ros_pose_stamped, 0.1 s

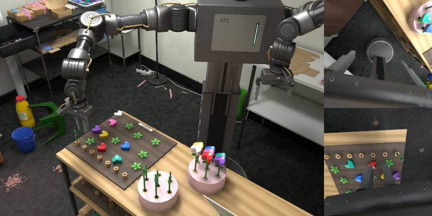R 435 -641 168, 0 0 -100, -42 -91 0, 22. L 365 131 321, 0 0 -100, 0 -100 0, 110. Camera 1430 -232 1043, -80 -6 -60, -7 100 0
right_pose: {position: {x: 0.4347, y: -0.6414, z: 0.1679}, orientation: {x: -0.977, y: 0.213, z: 0.000, w: 0.000}}
right_gripper: {position: 0.0224}
left_pose: {position: {x: 0.3646, y: 0.1306, z: 0.3206}, orientation: {x: 1.000, y: 0.001, z: 0.000, w: 0.001}}
left_gripper: {position: 0.1100}

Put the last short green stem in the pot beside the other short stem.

right_pose: {position: {x: 0.3980, y: -0.6865, z: 0.1476}, orientation: {x: -0.970, y: 0.243, z: 0.003, w: -0.002}}
left_pose: {position: {x: 0.3646, y: 0.1307, z: 0.3205}, orientation: {x: 1.000, y: 0.001, z: 0.000, w: 0.001}}
